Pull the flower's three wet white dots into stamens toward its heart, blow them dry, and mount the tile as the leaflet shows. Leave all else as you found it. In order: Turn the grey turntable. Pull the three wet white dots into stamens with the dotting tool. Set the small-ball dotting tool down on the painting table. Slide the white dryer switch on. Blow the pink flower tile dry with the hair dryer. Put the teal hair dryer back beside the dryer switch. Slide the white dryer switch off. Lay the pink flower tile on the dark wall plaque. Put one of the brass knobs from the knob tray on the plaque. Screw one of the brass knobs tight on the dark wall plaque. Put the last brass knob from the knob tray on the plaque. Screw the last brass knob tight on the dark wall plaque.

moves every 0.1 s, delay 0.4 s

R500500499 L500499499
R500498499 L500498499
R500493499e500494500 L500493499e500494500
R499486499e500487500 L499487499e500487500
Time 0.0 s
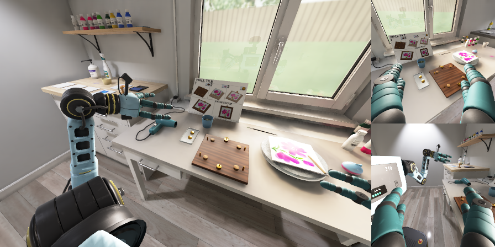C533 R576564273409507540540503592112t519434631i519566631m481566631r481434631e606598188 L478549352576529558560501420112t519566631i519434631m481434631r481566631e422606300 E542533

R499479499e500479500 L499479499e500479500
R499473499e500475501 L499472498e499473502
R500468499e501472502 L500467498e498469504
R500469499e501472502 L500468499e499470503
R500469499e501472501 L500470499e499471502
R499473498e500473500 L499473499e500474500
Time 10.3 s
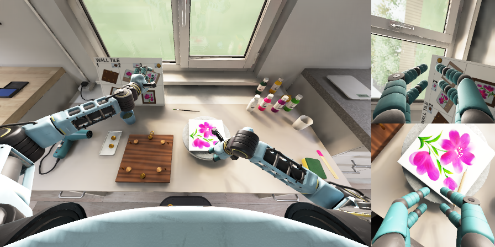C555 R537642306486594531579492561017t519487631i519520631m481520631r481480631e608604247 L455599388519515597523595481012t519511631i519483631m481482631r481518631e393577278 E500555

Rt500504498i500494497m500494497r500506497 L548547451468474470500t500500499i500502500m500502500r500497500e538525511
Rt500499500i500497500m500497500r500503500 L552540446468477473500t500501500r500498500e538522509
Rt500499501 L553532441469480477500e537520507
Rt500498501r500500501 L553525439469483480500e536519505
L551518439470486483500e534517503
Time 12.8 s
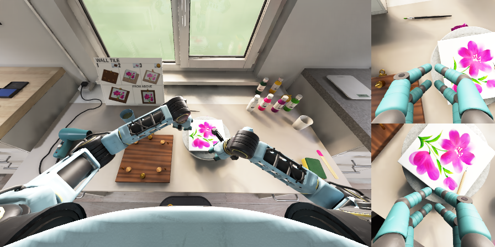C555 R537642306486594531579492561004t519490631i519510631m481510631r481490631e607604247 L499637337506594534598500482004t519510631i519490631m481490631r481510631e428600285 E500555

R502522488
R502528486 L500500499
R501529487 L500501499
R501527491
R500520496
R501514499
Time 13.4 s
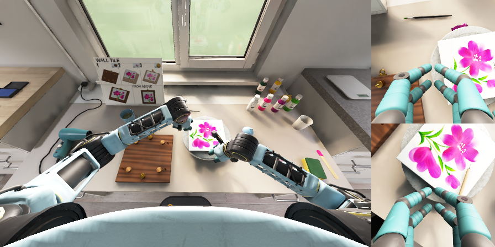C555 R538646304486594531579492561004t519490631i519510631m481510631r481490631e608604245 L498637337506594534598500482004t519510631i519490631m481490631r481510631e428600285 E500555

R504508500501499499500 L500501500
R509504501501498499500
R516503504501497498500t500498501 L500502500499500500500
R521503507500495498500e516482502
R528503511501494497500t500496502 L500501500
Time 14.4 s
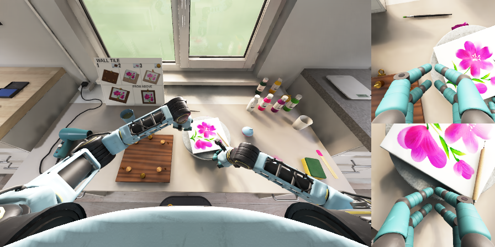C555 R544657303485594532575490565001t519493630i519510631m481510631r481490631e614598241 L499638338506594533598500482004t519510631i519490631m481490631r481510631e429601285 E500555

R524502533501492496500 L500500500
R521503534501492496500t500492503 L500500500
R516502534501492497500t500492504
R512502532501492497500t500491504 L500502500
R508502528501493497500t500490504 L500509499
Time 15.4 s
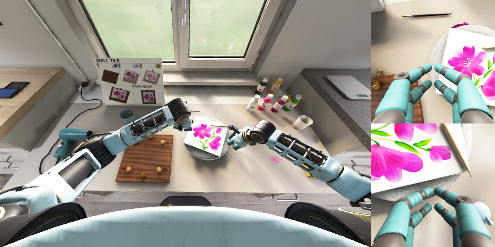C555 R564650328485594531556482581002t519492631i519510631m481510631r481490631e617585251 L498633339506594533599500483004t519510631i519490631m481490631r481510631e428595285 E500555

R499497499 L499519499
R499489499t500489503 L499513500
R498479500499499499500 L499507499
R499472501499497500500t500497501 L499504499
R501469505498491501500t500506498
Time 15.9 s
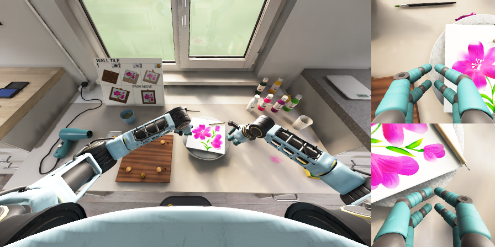C555 R566656331485594532553480582003t519491631i519510631m481510631r481490631e616593251 L499651338506594533598500482004t519510631i519490631m481490631r481510631e429604282 E500555

R504471510496484502500t500508497 Lr500502501
R506475516494478503500t500507498
R507479518493473503500t500504499 Lr500502502
R507482519492471504500
R507483519493470504500 Lr500503502
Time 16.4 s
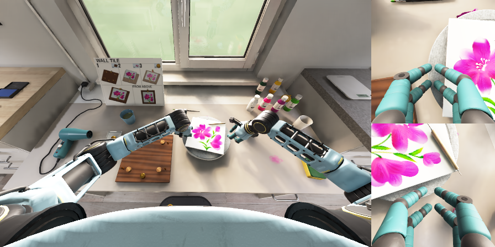C555 R565642333484594530550481585011t519483634i519510631m481510631r481490631e617583254 L498647339506594533599499483004t519510631i519490631m481490631r481509630e429598282 E500555

R506484518493471504500
R506486517494473504500 Lr500504502
R505488514494479503500
R503491510496484502500 Lr500504503
R501495505
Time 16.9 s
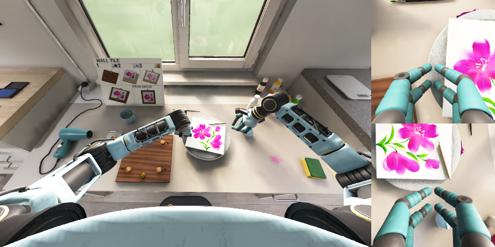C555 R568633340471595512516492598004t519490631i519510631m481510631r481490631e614582264 L498647339506594533599499483004t519510631i519490631m481490631r481508630e429598282 E500555

R500497502 Lr500505503
hold
R499499500
R499500500500500500500 Lr500506503
hold
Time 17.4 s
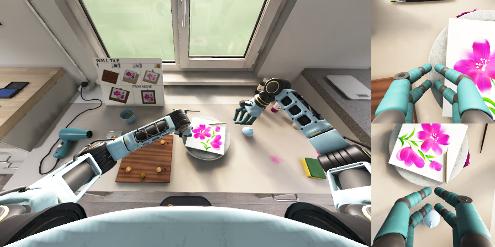C555 R570628345466594496487500599004t519490631i519510631m481510631r481490631e608581274 L498647339506594533599499483004t519510631i519490631m481490631r481509631e429598282 E500555

hold
Lr500507503
R494500500t500506500i500494500m500494500r500505500
R484502501
R470504504500501500500r500505500
R455507506t500505498i500493497m500494497r500506498 Lr500508503
R444509508500502500500i500494497m500494497r500505498
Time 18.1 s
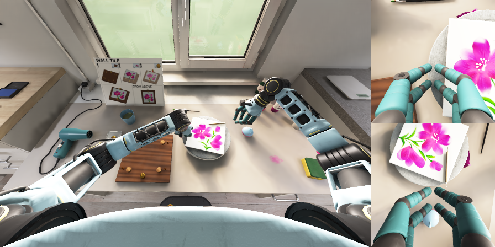C555 R570628346466594495486500599004t519490631i519510631m481510631r481490631e608581275 L498647339506594533599499483004t519510631i519490631m481490631r481509631e429598282 E500555

R438510508t500504498m500495498
R437510508500502500500t500504498i500493497m500494498r500506498
R437509509501502500500
R442512508501502500500 Lr500508503
R449515507
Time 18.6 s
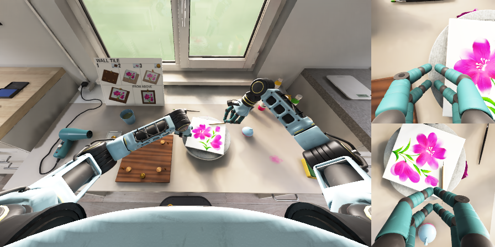C555 R554631348466594495487500599000t519495632i519507632m481506631r481493631e602584279 L498647339506594533599499483004t519510631i519490631m481490631r481509631e429598282 E500555

R463520504i500494497r500505497e476505510
R479523502500501500500t500503498
R494521500 Lr500508502
R503514500m500494497
R507507500
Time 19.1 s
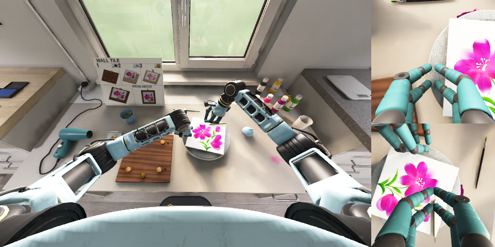C555 R532643350466594497490500600000t519495631i519507632m481506632r481494632e588595284 L499653338507594533598499482004t519510631i519490631m481490631r481510631e429604281 E500555

R509502500m500495497 Lr500508503
R509500500
R509500500i500495498r500505498
R509500500t500503499
R508500501
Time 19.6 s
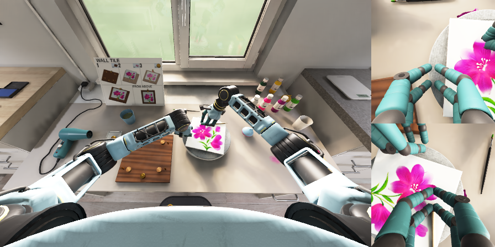C555 R530649350466594497491500600000t519494631i519506631m481506631r481493631e585596285 L499653338507594533598499482004t519510631i519490631m481490631r481510630e429604281 E500555

R506499500m500495498 Lr500508504
R504499500r500504498
Ri500496498
Rm500496498 Lr500509504
Rt500502499
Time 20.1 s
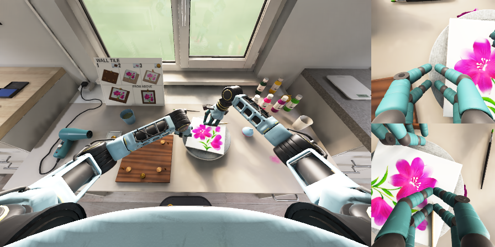C555 R533650350466594497491500600000t519494631i519506631m481506631r481493631e587596284 L499653338507594533598499482004t519510631i519490631m481490631r481510630e429604281 E500555

hold
hold
Rt500502498
R499499500i500496498m500496498r500503498
R499493500t500498499i500501499m500501499r500499499
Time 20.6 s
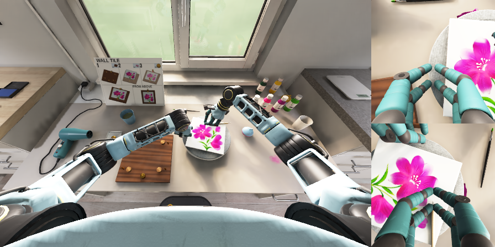C555 R534649350466594497491500600000t519494631i519507631m481506631r481493631e587596284 L499653338507594533598499482004t519510631i519490631m481490631r481510631e429604282 E500555

R501486500t500491501i500509500m500509500r500492500
R509482500500500502500t500487501i500513501m500513501r500488501
R520483501500500504500t500490501i500511501m500511501
R534490502500500507500m500506500r500494500
R544496503499500508500t500499500i500502500r500498500
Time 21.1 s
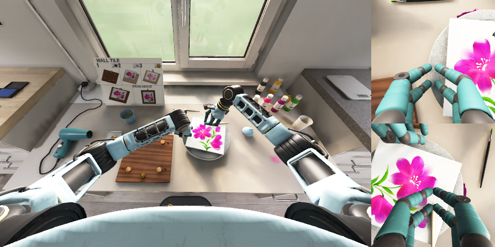C555 R534648351466594497491500600000t519492630i519507631m481507631r481492630e587596284 L499653338507594533598499482004t519510631i519490631m481490631r481510631e429604282 E500555

R549501504499500509500t500501500
R548503504499500509500r500501500
R541503503499500508500i500499500m500499500
R530502502500500506500 L499504499r500510503
R517501501
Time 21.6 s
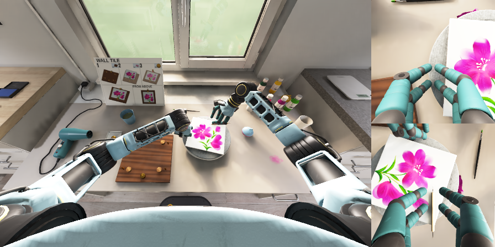C555 R545643352459591497491500600022t519481631i519519631m481518631r481481631e593594282 L499653338507594533598499482004t519510631i519490631m481490631r481510631e429604282 E500555

Rt500501500i500499500r500501500
hold
hold
hold
R499505499
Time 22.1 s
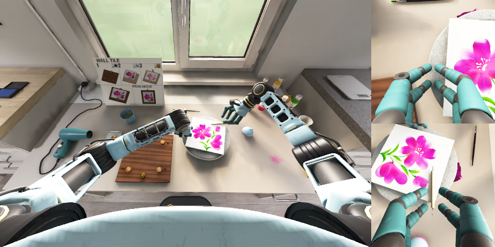C555 R558638355450587495490500600020t519482631i519518631m481518631r481482631e597586281 L498647339506594533599499483004t519510631i519490631m481490631r481510631e429598282 E500555

R499510499
R499513498499500500500
R499513498
R499511498
R499509499
hold
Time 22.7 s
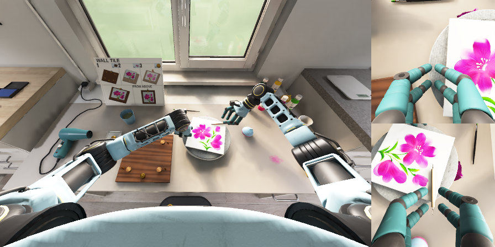C555 R559646353450587496491500600018t519483631i519517631m481517631r481483631e597593279 L499653338507594533598499482004t519510631i519490631m481490631r481510631e429604282 E500555

hold
hold
hold
Rt500506500i500494500m500495500r500505500 Lr500510504
hold
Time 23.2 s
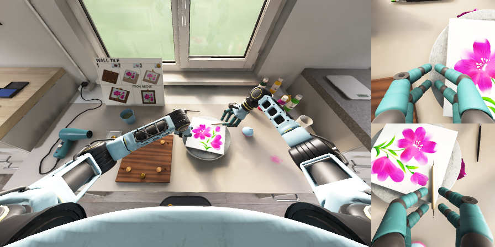C555 R559650352450587495491500600018t519483631i519517631m481517631r481483631e595594279 L499653338507594533598499482004t519510631i519490631m481490631r481510631e429604281 E500555

Rt500506500i500494500m500495500r500505500
Rt500506500i500494500m500495500r500505500
Rt500506500i500494500m500495500r500505500
Rt500506500i500494500m500495500r500505500
Rt500502499i500497499m500497499r500503499
Rt500504497i500493496m500492496r500508496
Rt500502498i500496497m500495497r500505497
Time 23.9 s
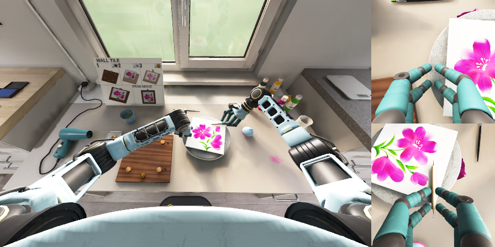C555 R559650352450587495491500600005t519490631i519511631m481512631r481489631e595594279 L499653338507594533598499482004t519510631i519490631m481490631r481510631e429604282 E500555

hold
Rt500501499
hold
hold
hold
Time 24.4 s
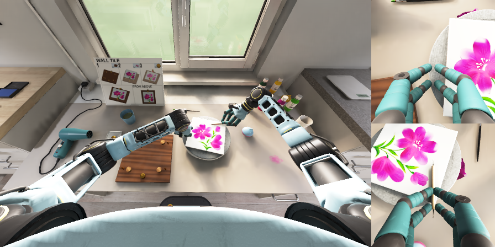C555 R559650352450587495491500600000t519494630i519507631m481511631r481490631e595594279 L499653338507594533598499482004t519510631i519490631m481490631r481510631e429604282 E500555

R500494499
R499489498500500499500
R496483493501500495500
R493480486501500490500 Lr500510503
R489478478501500484500e518493490
R487477473501500480500
R484480474502500479500
R482484479502500480500
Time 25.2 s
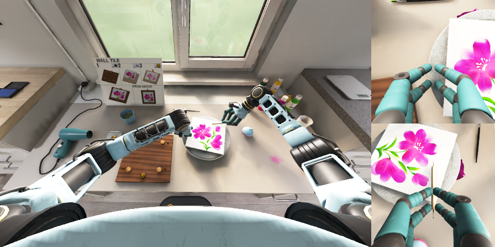C555 R559648352452587496491500600000t519493630i519507630m481511631r481490631e597594279 L499653338507594533598499482004t519510631i519490631m481490631r481510631e429604281 E500555

R481492488501500484500
R482498495500500489500
R487501499
R493501500500500497500
Lr500510504
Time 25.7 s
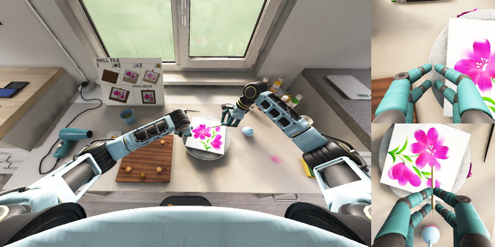C555 R554639343476597499492499600000t519493630i519507630m481511631r481490631e603591276 L499653338507594533598500482004t519510631i519490631m481490631r481510631e429604282 E500555

hold
hold
R498501501
R497503502
R497504502
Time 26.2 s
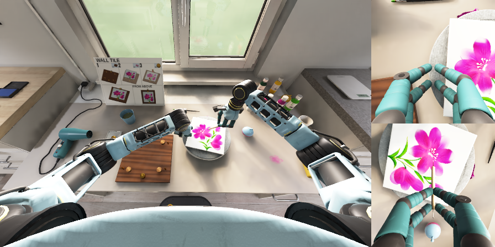C555 R550639341487599499492500600000t519493630i519507630m481511631r481490631e600591278 L499653338507594533598499482004t519510631i519490631m481490631r481510631e429604281 E500555

R498505502
R499504501
R499504500
R499503500
R500503499
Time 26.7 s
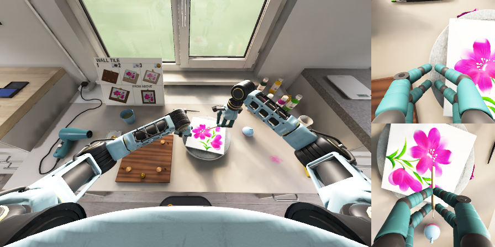C555 R549640342486599499492500600000t519493630i519507630m481511631r481490631e599592279 L499653338507594533598499482004t519510631i519490631m481490631r481510631e429604282 E500555

hold
R500502499
R499501499 Lr500509503
R498500498
R497500497
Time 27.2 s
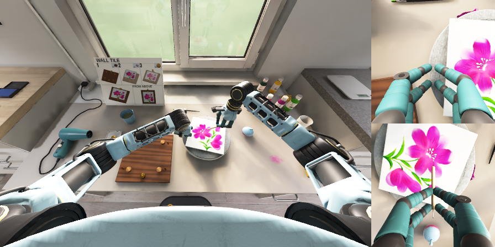C555 R549642342487599499492500600000t519493630i519507630m481511631r481490631e598592279 L499653338507594533598499482004t519510631i519490631m481490631r481510631e429604282 E500555

R497500497
R497500497
R497500497
R496500497
R496500497
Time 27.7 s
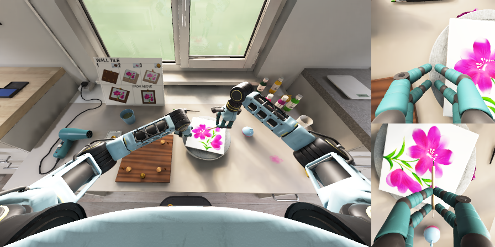C555 R548642342487599499492500600000t519493630i519507630m481511631r481490631e598592279 L499653338507594533598499482004t519510631i519490631m481490631r481510631e429604282 E500555

R496499497
R497499497
R497498497
R498497498
R499495499
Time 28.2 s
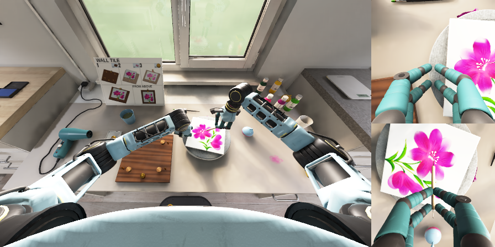C555 R547642341487599499492500600000t519493630i519507630m481511631r481490631e598593279 L499653338507594533598499482004t519510631i519490631m481490631r481510631e429604282 E500555

R500494500
R501495504
R502496507
R502498510
R502498510
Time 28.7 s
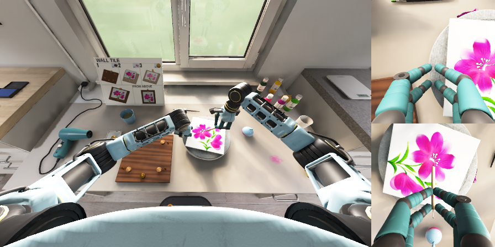C555 R546641340487599499492500600000t519493630i519507630m481511631r481490631e598593279 L499653338507594533598499482004t519510631i519490631m481490631r481510631e429604282 E500555

R501499508
R501499504500500500500
hold
hold
hold
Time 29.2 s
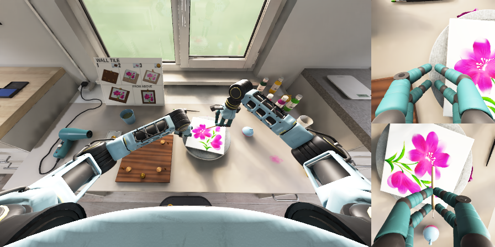C555 R547640343486599499492500600000t519493630i519507630m481511631r481490631e597592280 L499653338507594533598499482004t519510631i519490631m481490631r481510631e429604282 E500555

R498501498
R497502498
R497503497
R497503498
R498503498
R499503499
R500503499
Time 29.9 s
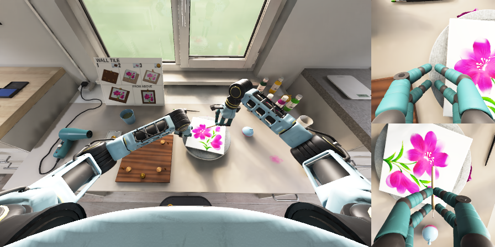C555 R547640344486599499492500600000t519493630i519507630m481511631r481490631e596592281 L499653338507594533598499482004t519510631i519490631m481490631r481510631e429604282 E500555

R500503500
hold
R500501500
R500501498
R500500497
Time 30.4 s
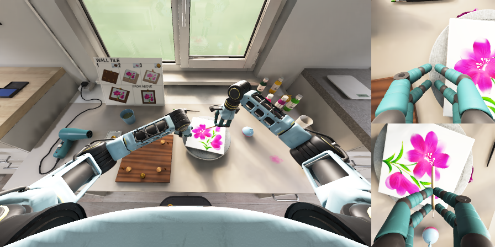C555 R547641343486599499492500600000t519493630i519507630m481511631r481490631e596592280 L499653338507594533598499482004t519510631i519490631m481490631r481510631e429604282 E500555

R499500496
R499499496
R499500496
R500500496
R500500496 Lr500509504
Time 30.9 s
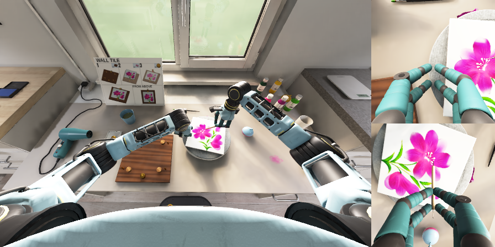C555 R547642343486599499492500600000t519493630i519507630m481511631r481490631e596593280 L499653338507594533598499482004t519510631i519490631m481490631r481510631e429604282 E500555

R499500496
R499500496
R499500496
R499498497
R499496498
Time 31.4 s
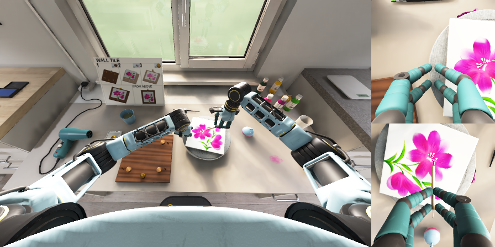C555 R547642342486599499492500600000t519493630i519507630m481511631r481490631e597593279 L499653338507594533598499482004t519510631i519490631m481490631r481510631e429604282 E500555

R499494499 Lr500510503
R498494499
R495495497
R490497494
R488498492
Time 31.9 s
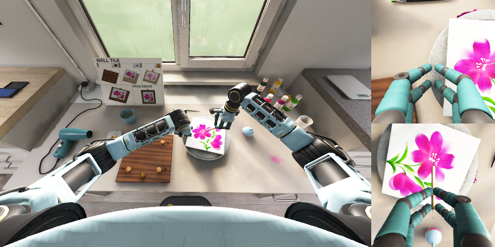C555 R546642340486599499492500600000t519493630i519507630m481511631r481490631e598593279 L499653338507594533598499482004t519510631i519490631m481490631r481510631e429604282 E500555

R487499491
R491499493
hold
hold
hold
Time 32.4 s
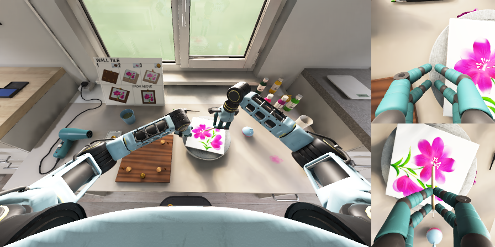C555 R544640339486599499492500600000t519493630i519507630m481511631r481490631e597593279 L499653338507594533598499482004t519510631i519490631m481490631r481510631e429604282 E500555

R502501502
R504501503
R504502504
R504503503
R502504502
hold
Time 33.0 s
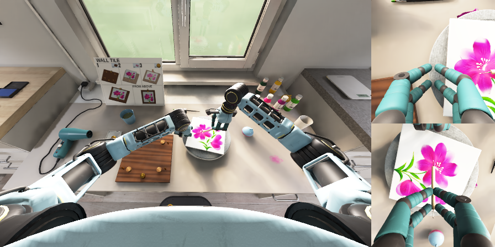C555 R542640337486599499492500600000t519493630i519507630m481511631r481490631e597594279 L499653338507594533598499482004t519510631i519490631m481490631r481510631e429604282 E500555

R500503500 Lr500509503
R500503499
hold
R501501500
hold
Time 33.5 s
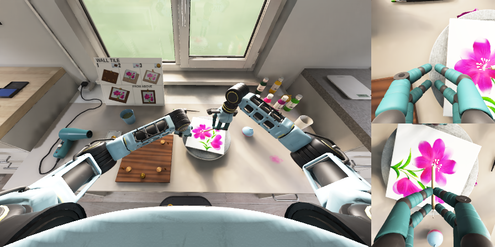C555 R543641339486599499492500600000t519493630i519507630m481511631r481490631e597594279 L499653338507594533598499482004t519510631i519490631m481490631r481510631e429604282 E500555

R502500501
R503500501
R504500501
R504500501
R503500501
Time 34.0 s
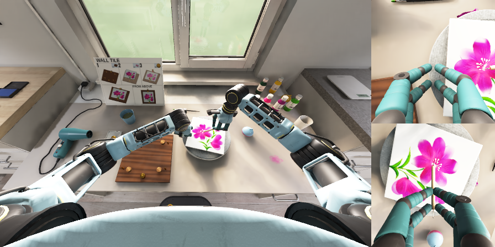C555 R543642339486599499492500600000t519493630i519507630m481511631r481490631e597594279 L499653338507594533598499482004t519510631i519490631m481490631r481510631e429604282 E500555

R503500501
R503499501
R501498501
R500497500
R499495500
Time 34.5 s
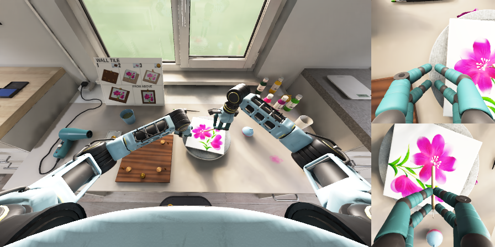C555 R545642339486599499492500600000t519493630i519507630m481511631r481490631e597594279 L499653338507594533598499482004t519510631i519490631m481490631r481510631e429604282 E500555

R499494499
hold
R499497499
hold
R500499500
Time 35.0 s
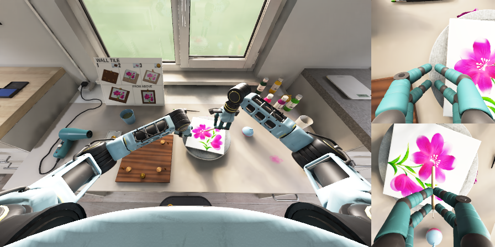C555 R546641340486599499492500600000t519493630i519507630m481511631r481490631e597593279 L499653338507594533598499482004t519510631i519490631m481490631r481510631e429604282 E500555

hold
hold
hold
R500490499 L499498499
R502482496500500501500 L499491499
R513483482500500505500 L500478499
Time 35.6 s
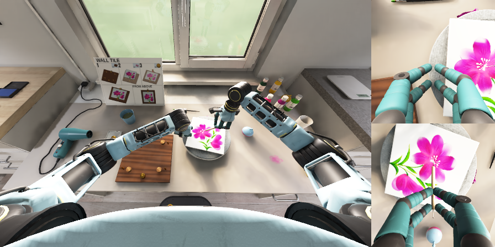C555 R546640340486599499492500600000t519493630i519507630m481511631r481490631e598593279 L499653338507594533598499482004t519510631i519490631m481490631r481510631e429604282 E500555

R526491466499500509500 L499465499r500503501
R537501452499500513500 L494454497r500496499
R543507445498500515500 L486450496r500493498e488485509
R545510443498500516500 L468460494499499501500r500493498e474487502
R545511443497500516500 L449476492498498501500e460490492
